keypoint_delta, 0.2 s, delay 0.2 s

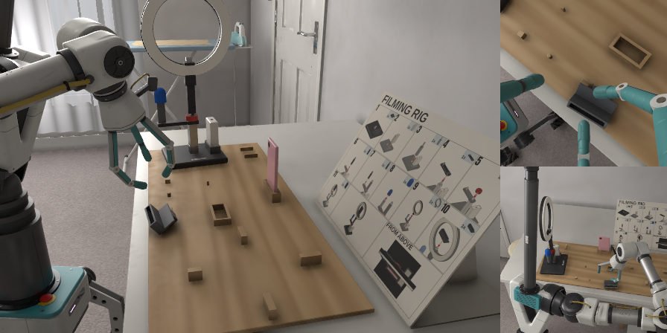R -196 351 791, 20 92 35, 37 26 -89, 62, tips 0 -60 199, 21 8 200, -25 15 199. Base. Camera 476, 0 39 92, 100 0 0

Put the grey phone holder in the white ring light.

R487541468523529442517487443t500500500i500500500m500500500
